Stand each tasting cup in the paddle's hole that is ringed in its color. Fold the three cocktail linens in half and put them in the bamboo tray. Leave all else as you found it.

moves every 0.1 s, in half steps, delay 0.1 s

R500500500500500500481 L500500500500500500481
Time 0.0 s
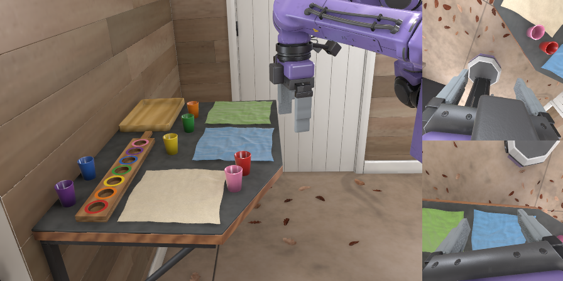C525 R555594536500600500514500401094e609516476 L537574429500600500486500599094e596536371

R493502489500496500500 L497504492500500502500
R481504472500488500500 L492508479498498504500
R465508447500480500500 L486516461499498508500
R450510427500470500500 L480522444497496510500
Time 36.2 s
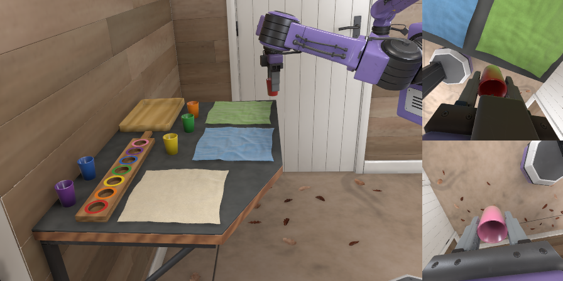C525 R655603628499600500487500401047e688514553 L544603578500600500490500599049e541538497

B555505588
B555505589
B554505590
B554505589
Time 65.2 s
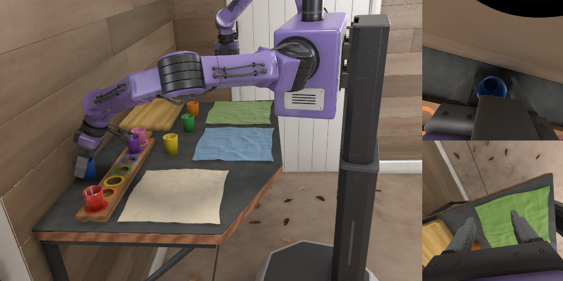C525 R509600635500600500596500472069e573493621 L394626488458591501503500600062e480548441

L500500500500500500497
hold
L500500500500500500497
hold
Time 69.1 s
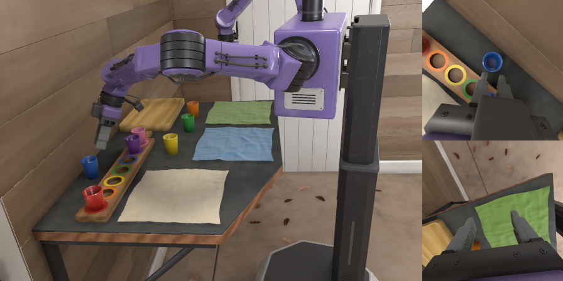C525 R509600635500600500596500472069e573493621 L408610493461590483460500592022e482537442

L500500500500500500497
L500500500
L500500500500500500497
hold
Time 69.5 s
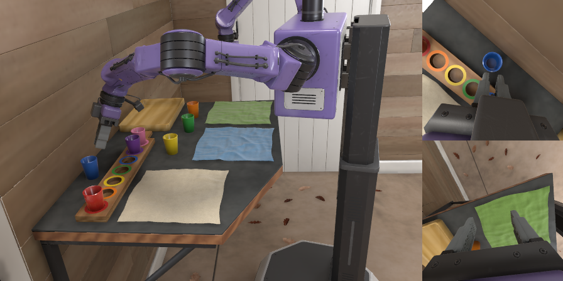C525 R509600635500600500596500472069e573493621 L408610493461590483460500592016e482537442

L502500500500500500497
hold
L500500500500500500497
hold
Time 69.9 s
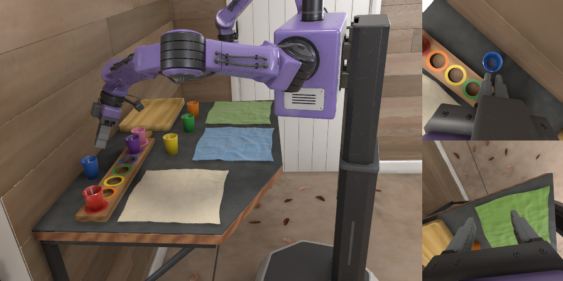C525 R509600635500600500596500472069e573493621 L408610493461590483460500592010e482537442

L498500500500502500540
L496500496500506500540
L493500495500512500540
L489502491500518500524
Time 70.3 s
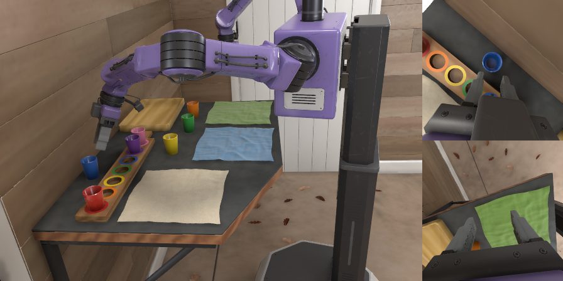C525 R509600635500600500596500472069e573493621 L408610493461591484461500592044e482537442

L485502489500522500500
L483504488500524500500
L483502490500524500500
L485504489500524500500
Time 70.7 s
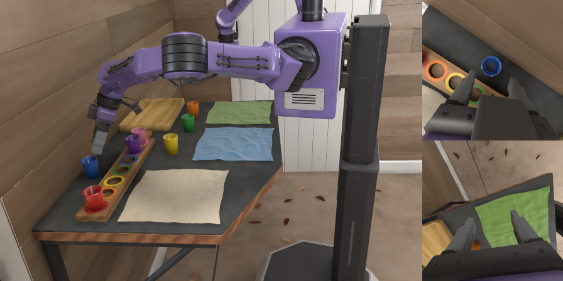C525 R509600635500600500596500472069e573493621 L405610492459591488473500596068e483538439

L485504489500524500500
L485508489500522500500
L483512490500518500500
L481520492500514500500
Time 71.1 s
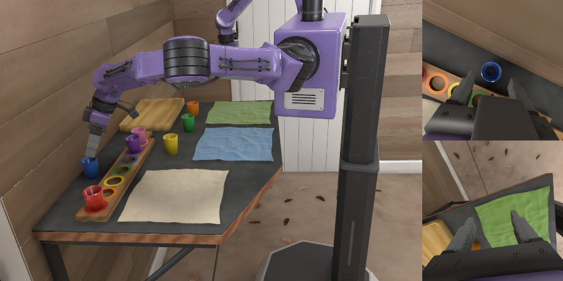C525 R509600635500600500596500472069e573493621 L403611490458591494487500599068e484540437

L481524494500510500500
L483522496500506500500
L490514497
L494508499
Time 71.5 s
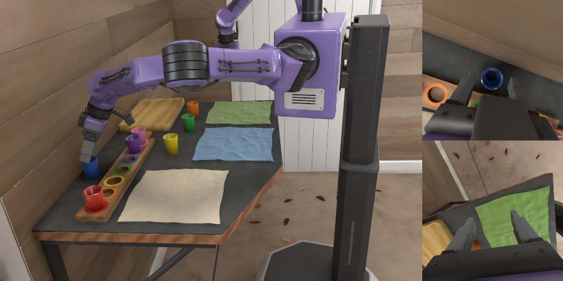C525 R509600635500600500596500472069e573493621 L399615489458591497494500600068e484542437

hold
hold
hold
L498512500
L494526501
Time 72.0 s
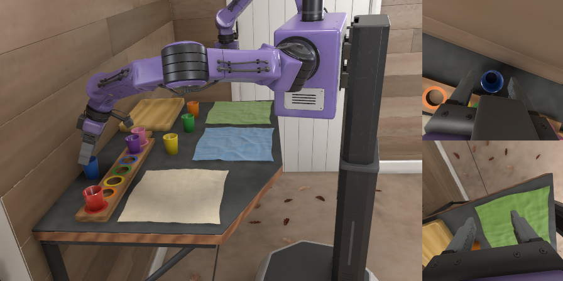C525 R509600635500600500596500472069e573493621 L398616488458591497494500600068e483542438

L490544501
L486552501500502500500
L488548501
L490536499
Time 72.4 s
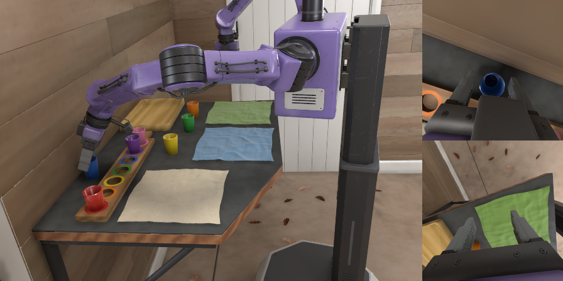C525 R509600635500600500596500472069e573493621 L397622489458591498494500600068e481544440

hold
hold
L500500500
hold
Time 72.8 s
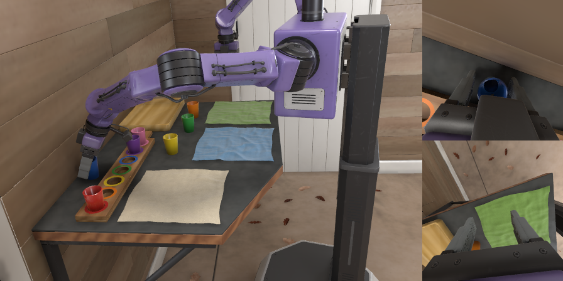C525 R509600635500600500596500472069e573493621 L396627488458591498495500600068e480546441

hold
L500500500500500500496
hold
L500500500500500500496
hold
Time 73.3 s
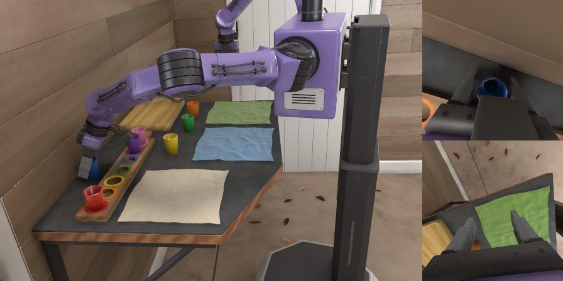C525 R509600635500600500596500472069e573493621 L396627488458591498495500600059e480546441

L500500502500500500496
hold
L502500500500500500496
hold
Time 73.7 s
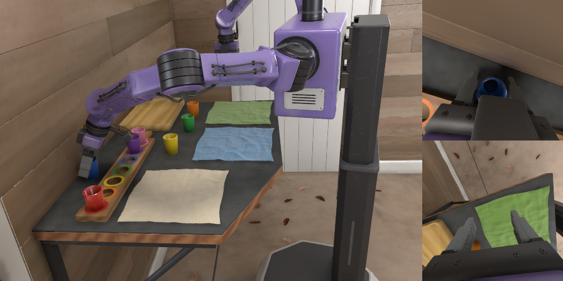C525 R509600635500600500596500472069e573493621 L396627489458591498495500600051e480546441

L500500498500500500496
hold
L500500500500500500496
hold
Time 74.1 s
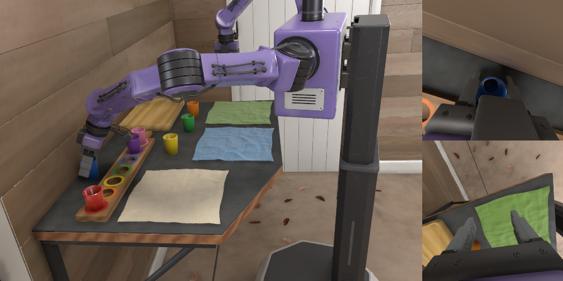C525 R509600635500600500596500472069e573493621 L396627488458591498495500600048e480546441

L500500500500500500496
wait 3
L502486500500498500500
L502472500
L506452499500496500500
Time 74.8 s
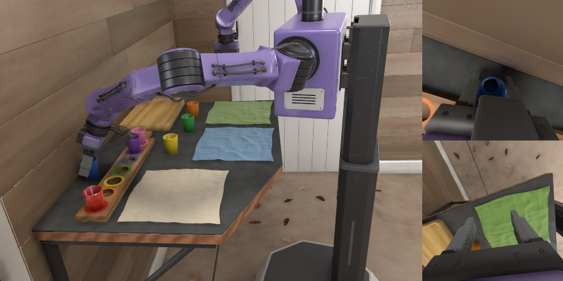C525 R509600635500600500596500472069e573493621 L396626488458591498494500600047e480546441

L510442501500494500500
L515444505500488500500
L521454508500482500500
L525472512500474500500
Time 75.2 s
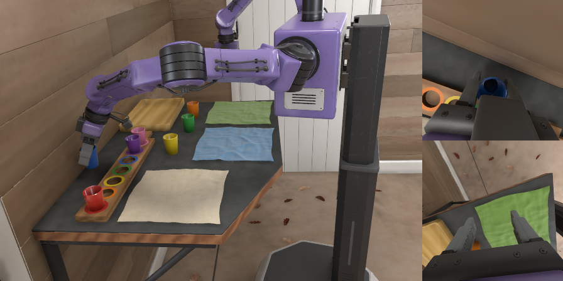C525 R509600635500600500596500472069e573493621 L398617489458591496490500599047e482542440

L529482513500470500500
L534492515500468500500
L536494517500466500500
L538496518500466500500
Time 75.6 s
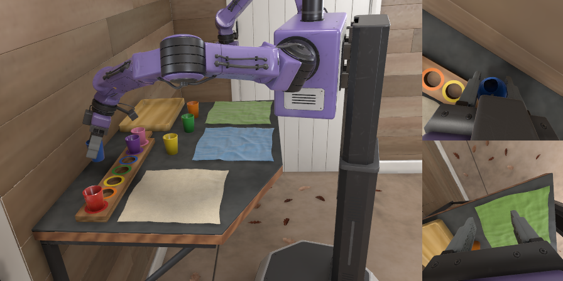C525 R509600635500600500596500472069e573493621 L403614491459591489472500596047e482539441

L536496518500466500500e494492517
L536496518500468500500e494494517
L536496518500468500500e494494517
L538496516500466498500
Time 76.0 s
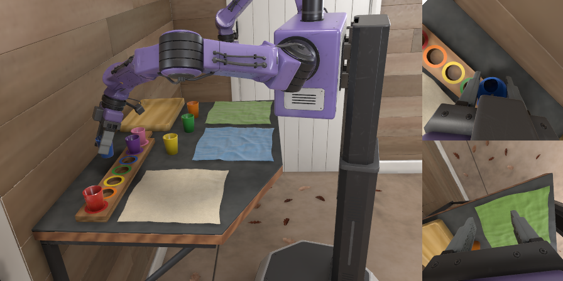C525 R509600635500600500596500472069e573493621 L409613494462591480453500588047e481537443

L538496516500466500500
L538496518500466500500
L536498518498468500500
L534500517500468498500
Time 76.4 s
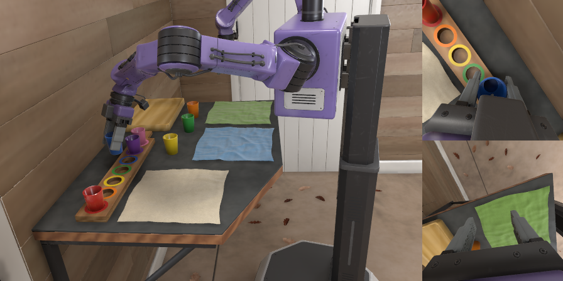C525 R509600635500600500596500472069e573493621 L416613497467590473436500577047e480536447

L530506515500470498500
L525522514500478500500
L519534512
L513540509
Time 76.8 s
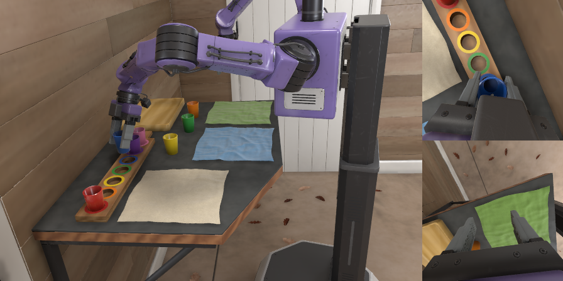C525 R509600635500600500596500472069e573493621 L421615500472590468424500565047e479535451

L507532505
L504520502
hold
hold
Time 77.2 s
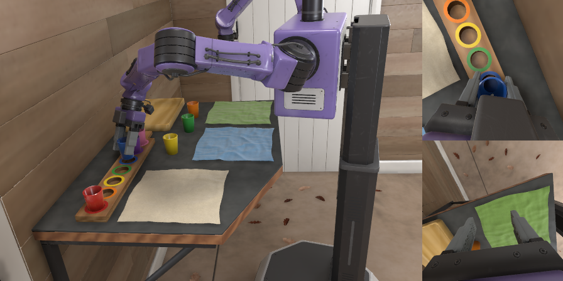C525 R509600635500600500596500472069e573493621 L422620501472590468424500565047e478537453

hold
L500502500
L500504500
L500508500
L502510500
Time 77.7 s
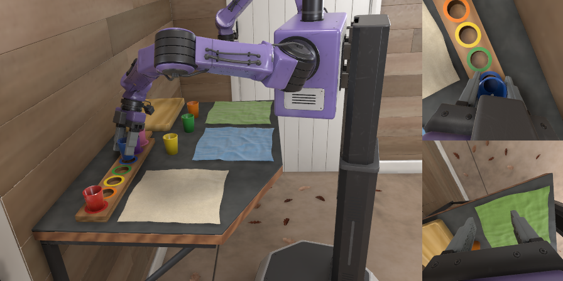C525 R509600635500600500596500472069e573493621 L422620501472590468424500565047e478538453

L502512500
L502514500
L500514500
L500514500
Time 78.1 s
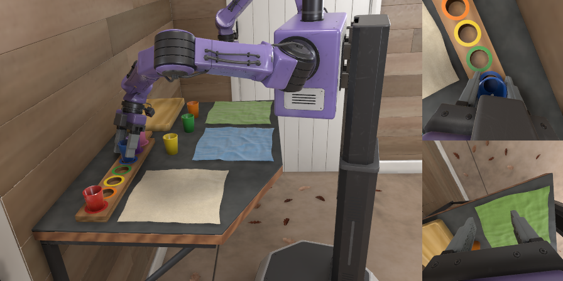C525 R509600635500600500596500472069e573493621 L422622501472590468424500565047e477539453

L500510500
L500508500
hold
hold
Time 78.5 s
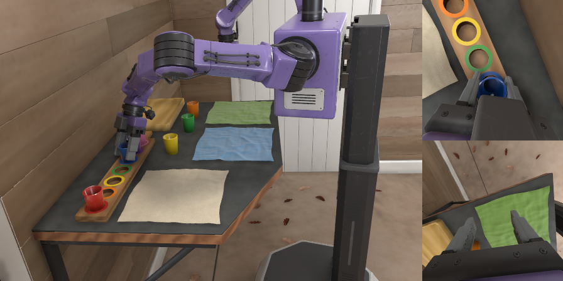C525 R509600635500600500596500472069e573493621 L422624501472590468424500565047e477539453

hold
L500500500500500500521
hold
hold
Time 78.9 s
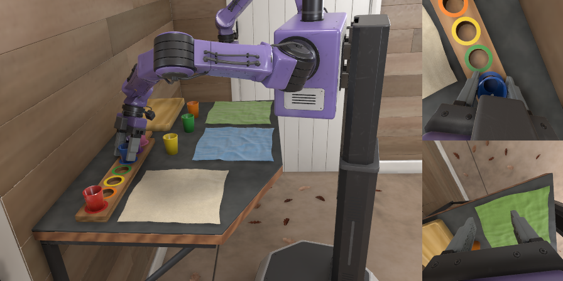C525 R509600635500600500596500472069e573493621 L422625501472590468424500565067e477540453

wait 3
L500482500
L500460500
L500432500
L506418501502500498500
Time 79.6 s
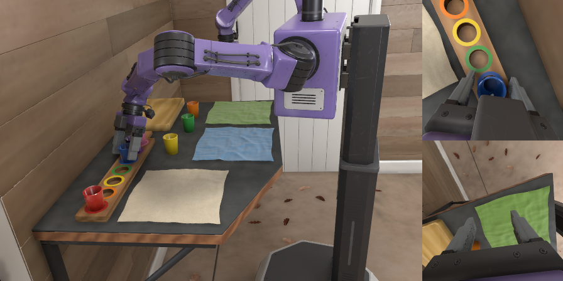C525 R509600635500600500596500472069e573493621 L422622501472590468424500565068e477538453

L525428512507496493500
L547448523513492489500
L568474535521490486500
L581490544524488481500
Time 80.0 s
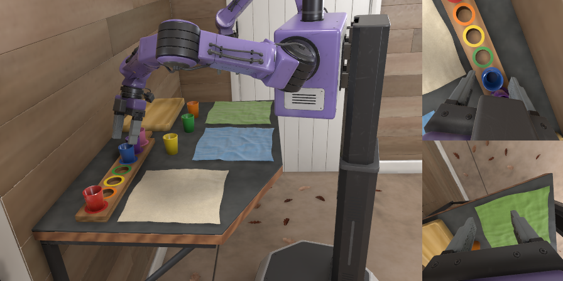C525 R509600635500600500596500472069e573493621 L426610502475592471423500564068e480533450

L589500547528486479500
L591502549528486479500e505524469
L591502549528486479500
L589504549528488479500
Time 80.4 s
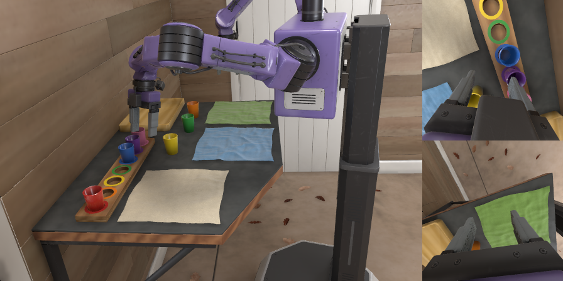C525 R509600635500600500596500472069e573493621 L440609510488598484418499558068e482534445

L577514545524490481500
L560526538519492486500
L539534528
L520534518
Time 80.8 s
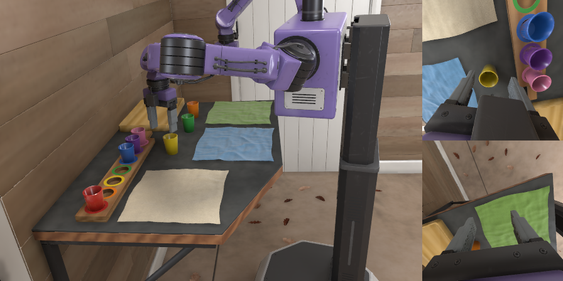C525 R509600635500600500596500472069e573493621 L454611518499600498415500552068e482539442

L507524509
L502512504
hold
hold
